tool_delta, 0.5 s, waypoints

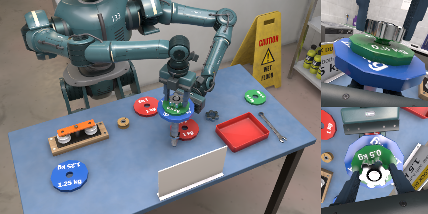R 54 817 889, -2 100 -1, 89 1 -45, 57. L 51 889 887, -58 1 -82, -82 -1 58, 27. Base. Camera 1056, 0 69 72, 100 0 0

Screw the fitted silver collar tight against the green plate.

R501502500498502627474 L500501501500500499481 B499500500
